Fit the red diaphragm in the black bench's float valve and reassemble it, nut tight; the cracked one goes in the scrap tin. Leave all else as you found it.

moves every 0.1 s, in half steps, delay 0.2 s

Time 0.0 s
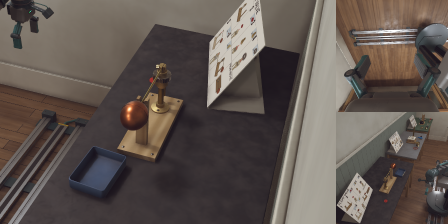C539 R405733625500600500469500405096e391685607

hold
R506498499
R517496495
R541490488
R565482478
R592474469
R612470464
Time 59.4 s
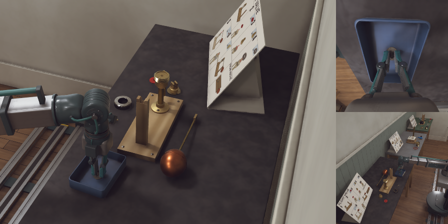C539 R473769514500600500595500469021e448715514

hold
R500496500
R500486500
R500476500
R503464506
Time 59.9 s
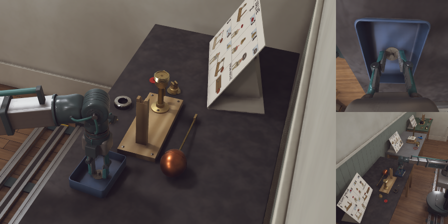C539 R473768514500600500595500469029e448715514

R504458516
R515456542
R523460569
R532466600
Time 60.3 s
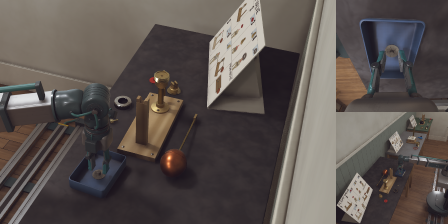C539 R474763515500600500595500469029e449709515

R539474621
R543480635
R546486641
R546490643
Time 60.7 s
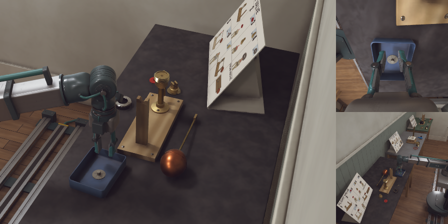C539 R479757531500600499595500469029e455705531

R546492643
R544494643
R544496643
R544498643
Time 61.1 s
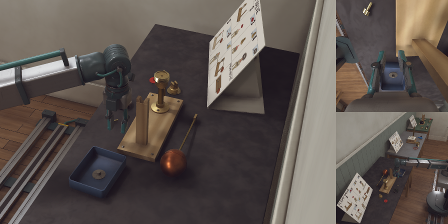C539 R487755556500600499595500469029e463703551

R546500643
R546502641
R546502641
R546504641502500500500
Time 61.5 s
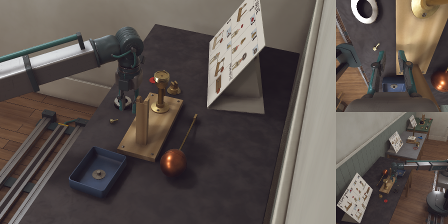C539 R493755576500600499595500469029e471703571

R546504643
R544506643
R544506643
R544508641
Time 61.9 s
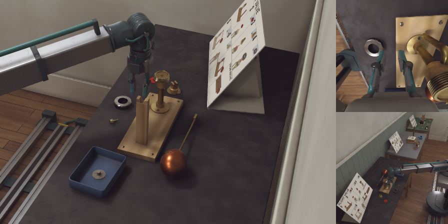C539 R501756599500600499595500469029e479703591

R543510635
R538512617
R531512596
R522512565
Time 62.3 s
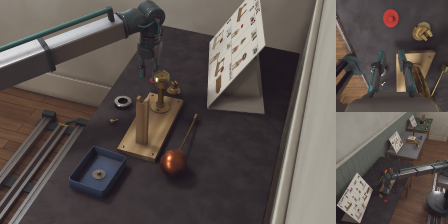C539 R509757624500600500595500469029e487704611

R513510543
hold
hold
hold
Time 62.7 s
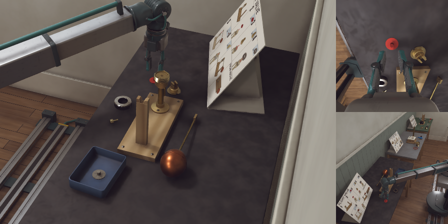C539 R511759632500600500595500469029e490706620

R500500502
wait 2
R502512500
R502524498
R502540498
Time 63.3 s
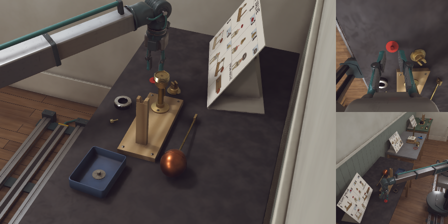C539 R511759633500600500595500469029e490706620

R500550498
R500546500
R500534500
R500520500
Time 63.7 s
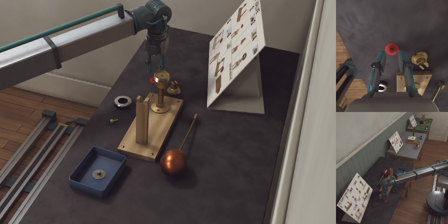C539 R512765633500600500595500469029e490712620

R500512500
R500508500
hold
R500502500500500500479
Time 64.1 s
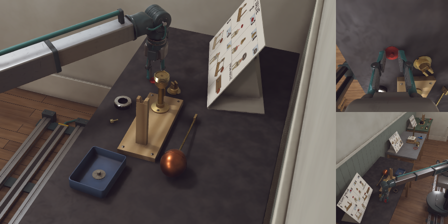C539 R512769633500600500595500469029e490714620

hold
hold
hold
hold
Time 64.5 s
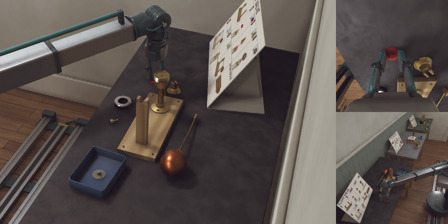C539 R512769633500600500595500469013e490715620

hold
hold
hold
R500488500
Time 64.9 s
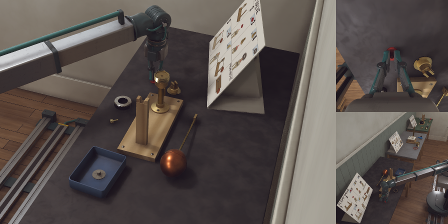C539 R512769633500600500595500469008e490715620

R500474500
R499450496
R500426490
R502402475
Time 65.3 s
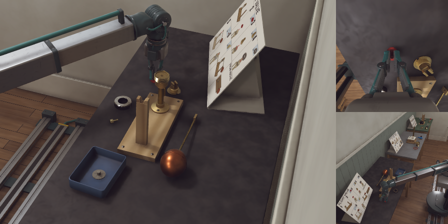C539 R512766633500600500595500469008e490712620

R504386459
R507384440
R508388424
R510398409
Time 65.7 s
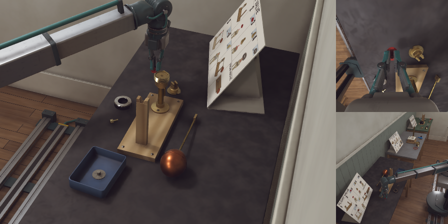C539 R512752628500600500595500469008e491697615

R510408397
R511420387
R512430381
R512446381
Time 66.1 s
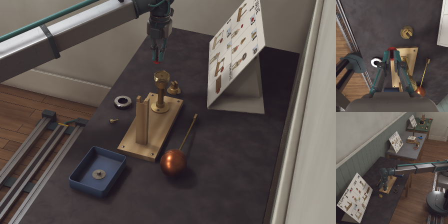C539 R514734612500600500595500469008e492683601

R513462387
R510482407
R507502430
R506520459
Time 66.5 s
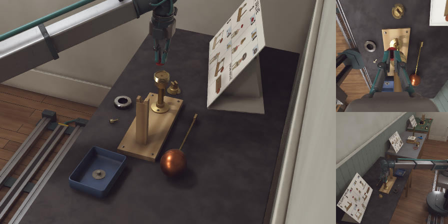C539 R516727595500600500595500469008e493677584

R503532479
R501532494
R500526498
R500518500
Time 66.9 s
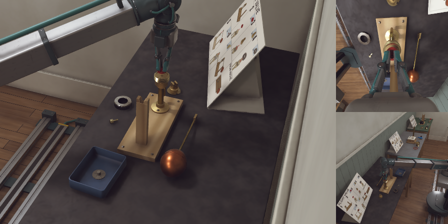C539 R516730588500600500595500469008e494680580

hold
R500506500
hold
hold
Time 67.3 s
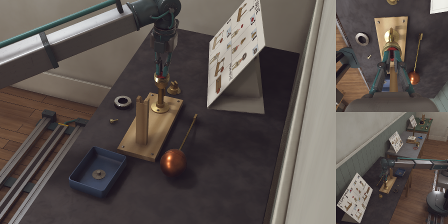C539 R516733588500600500595500469008e494682580

R500502500500500500521
hold
hold
hold
hold
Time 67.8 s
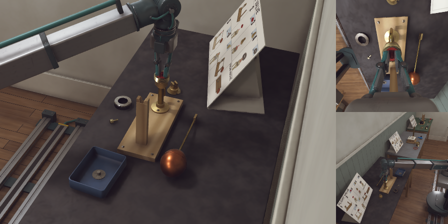C539 R516733588500600500595500469023e494682580

hold
R500494500
R500484500
R500472502500498500508
R501464504500496500500
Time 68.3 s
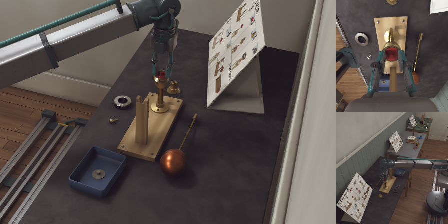C539 R516732588500600500595500469029e494682580

R506468515500488500500
R513484532500480500500
R522508551500470500500
R527528567500462500500
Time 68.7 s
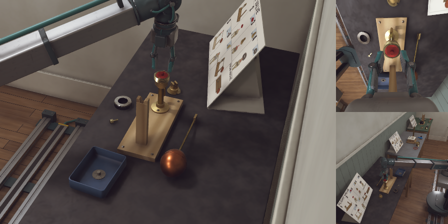C539 R518727591500600500597500476037e495677581

R530544574500456500500
R532554576500452500500
R532560574500450500500
R529566572500450500500
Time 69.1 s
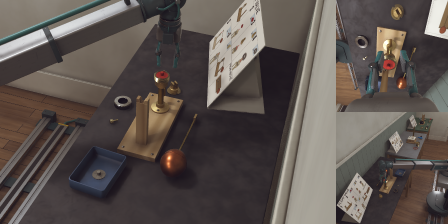C539 R522733601500600500600500496037e499682591

R527570567500452500500
R526574563500452500500
R520576553500454500500
R517570542500458500500
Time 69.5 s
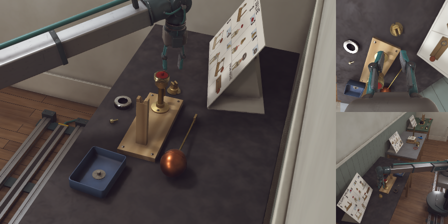C539 R527745613500600500596500527037e504692602

R510558527502468500500
R506542515502478500500
R503526508502486500500
hold
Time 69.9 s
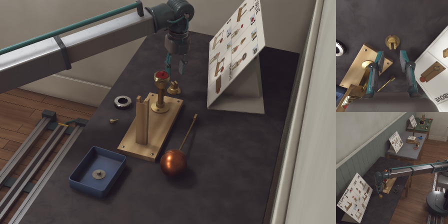C539 R528754618500600500590500543037e506701607

hold
hold
hold
R500512500
R500526500
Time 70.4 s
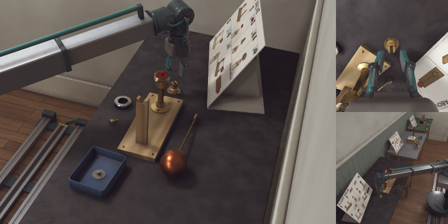C539 R529755618500600500589500545037e507702607

R500542500
R500548500
R500544500
R500534500
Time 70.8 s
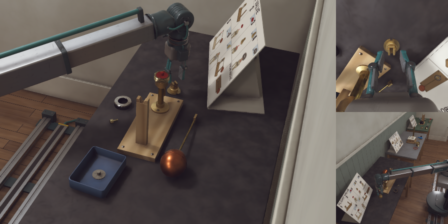C539 R529761618500600500589500545037e506707607

R500522500
R498512500
hold
hold
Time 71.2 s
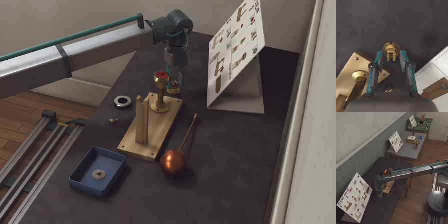C539 R529765618500600500589500545037e506711607

R500500500500500500463
hold
hold
hold
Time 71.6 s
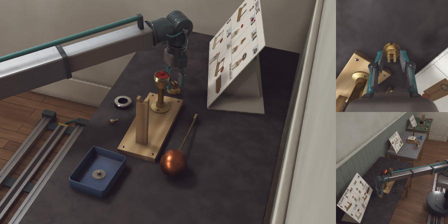C539 R528765618500600500589500545034e506711607

hold
hold
hold
hold
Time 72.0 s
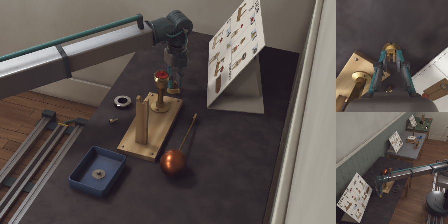C539 R528765618500600500589500545019e506711607

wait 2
R500490500
R500476500
R500452498500508500500
R499428496500520500500
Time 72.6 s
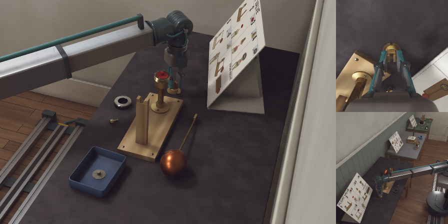C539 R528764618500600500589500545019e506710607

R497404492498532500500
R494388485500540500500
R490380475500544500500
R486382464500546500500
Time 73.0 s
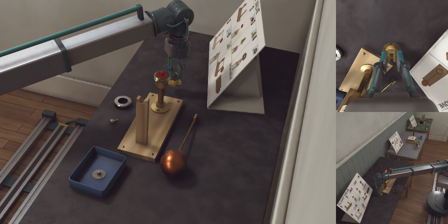C539 R528751617500600500595500532019e506698606

R480388452500548500500
R476396439500548500500
R470408426500548500500
R464422414500548500500
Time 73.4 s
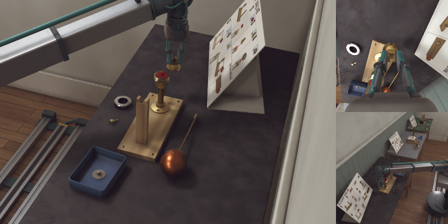C539 R525733610500600500600500507019e503682600

R461442407500546500500
R461460405498542500500
R467482420498534502500
R476498439498526502500
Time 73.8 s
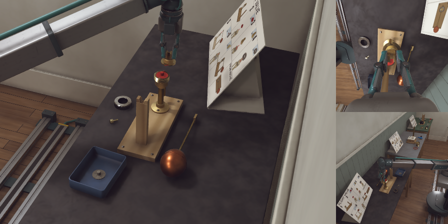C539 R520722596500600500598500481019e497673587

R486512464500516500500
R493516483500508500500
R497514494
hold
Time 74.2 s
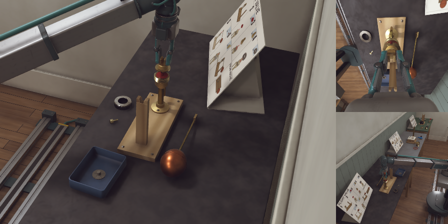C539 R517723588500600500595500469019e494673580

R500502500
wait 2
R500500500
R500506500
R500510500
R500512500
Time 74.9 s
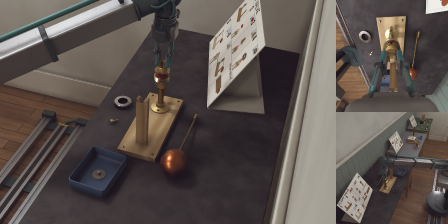C539 R517724588500600500595500469019e494674580

R500512500
R500512500
R500514500
R500514500
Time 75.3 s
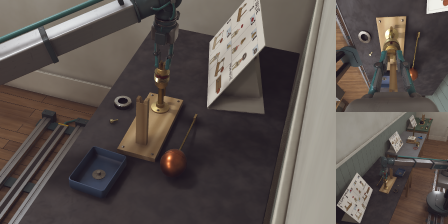C539 R517726588500600500595500469019e494676580

R500512500
hold
hold
hold
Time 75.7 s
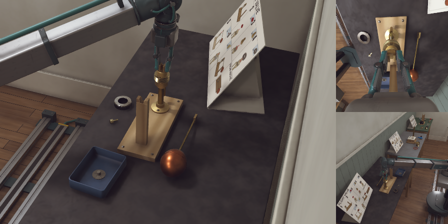C539 R517728588500600500595500469019e494678580

R500502500500500500517
hold
hold
hold
hold
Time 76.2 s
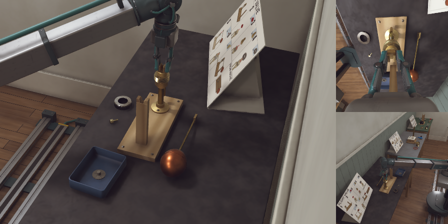C539 R517728588500600500595500469027e494678580

hold
R500494500
R500482500
R498466500500498500537
R492450501500492500500
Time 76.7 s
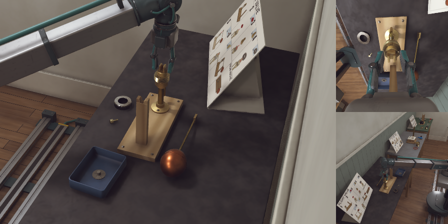C539 R517727588500600500595500469036e494677580

R479446505500486500500
R457454511500478500500
R430480519500470500500
R407512525500462500500
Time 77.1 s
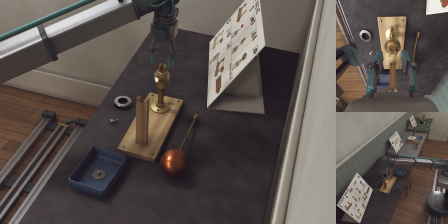C539 R514720589500600500597500475059e492671580

R395546528500456500500
R397578526500452500500
R409602524500450500500
R424620520500448500500
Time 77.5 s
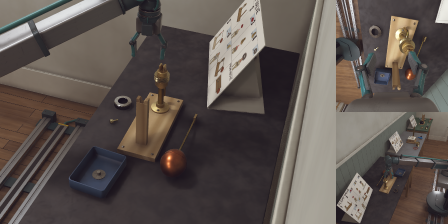C539 R501723592500600500600500494073e477675583

R440628515500450500500
R455634511500450500500
R471624507500454500500
R482606503500462502500
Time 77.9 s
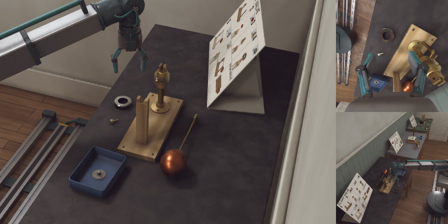C539 R488744596500600500597500526073e466693585

R492580501500472500500
R496552503500482500500
R498530500500488500500
R500514500
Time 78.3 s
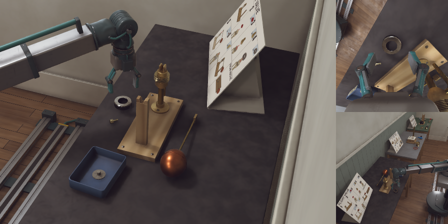C539 R486758596500600500591500542073e463706585

R500506500
hold
hold
hold
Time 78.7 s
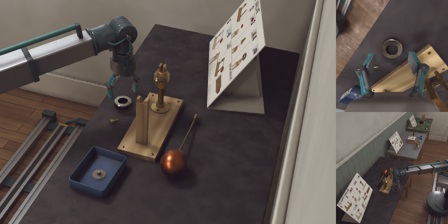C539 R485761596500600500589500546073e463708585

R500512500
R500524500
R500540500
R500548500
R500544500
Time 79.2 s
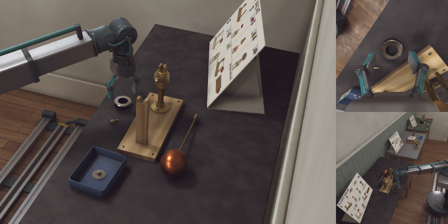C539 R485763596500600500589500546073e463711585

R500534500
R500522500
R500512500
R500506500
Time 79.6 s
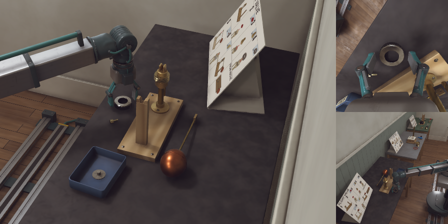C539 R486770596500600500589500545073e463716585

hold
R500500500500500500460
R500500500500500500460
R500500500500500500460
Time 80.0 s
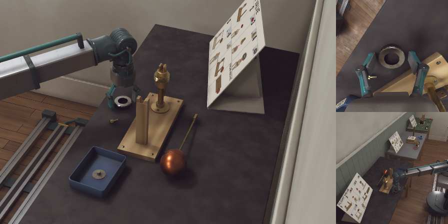C539 R485771596500600500589500545073e463717585

hold
R500500500500500500460
R500500500500500500490
R500500500500500500490
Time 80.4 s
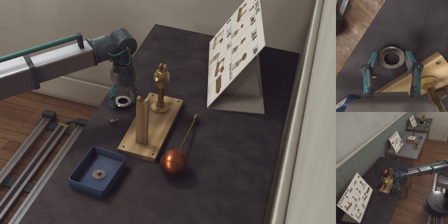C539 R485771596500600500589500545057e463717585

R500500500500500500490
hold
hold
hold
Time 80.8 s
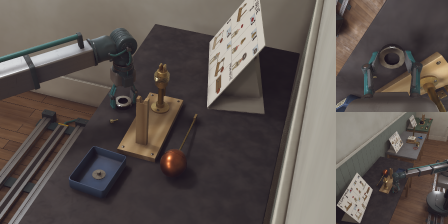C539 R485771596500600500589500545056e463717585

hold
R500488500
R500474500
R500450500500488500500
R500430500500474500500
R502414500500460500500
R506406497500454500500
